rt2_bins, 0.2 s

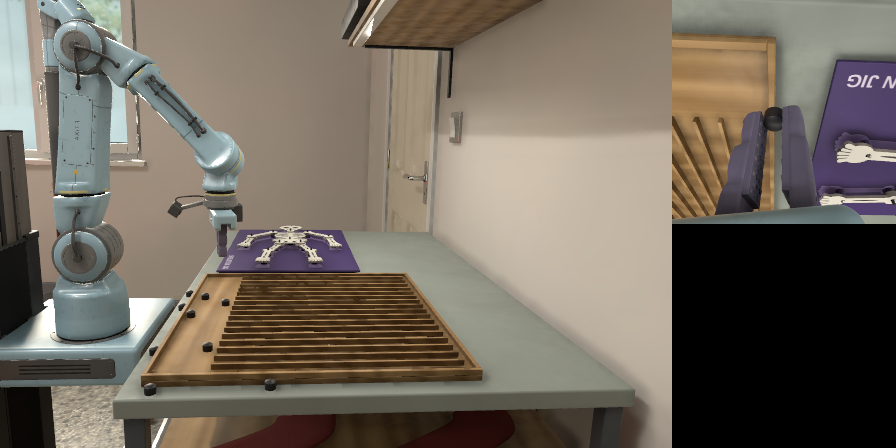R 339 -23 926, 0 0 -100, -26 97 0, 13. Base. Camera 495 -1087 1173, 8 98 -18, 100 -7 2

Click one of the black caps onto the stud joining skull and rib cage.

0 142 171 136 128 128 129 253 128 128 128
